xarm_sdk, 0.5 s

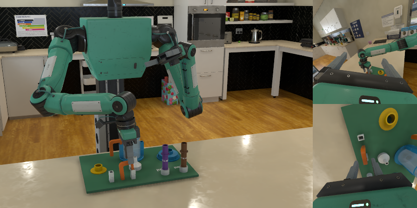R 678 -126 976, 1 7 -100, -100 8 -1, 40. L 489 59 1297, 52 -85 -7, -78 -45 -43, 110. Base. Camera 1792 -449 1515, -90 34 -28, 36 93 0
right.set_servo_cartesian([678.4, -125.9, 976.4, -179.6, 4.2, -94.7])
right.set_gripper_position(308)
left.set_servo_cartesian([488.6, 59.3, 1297.4, -99.5, -64.0, -139.7])
left.set_gripper_position(850)
base.move(0.0, 0.0, 0.0)

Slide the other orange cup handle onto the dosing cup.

right.set_servo_cartesian([678.2, -126.0, 960.8, -179.6, 4.2, -94.7])
left.set_servo_cartesian([488.6, 59.1, 1297.4, -99.4, -64.0, -139.8])
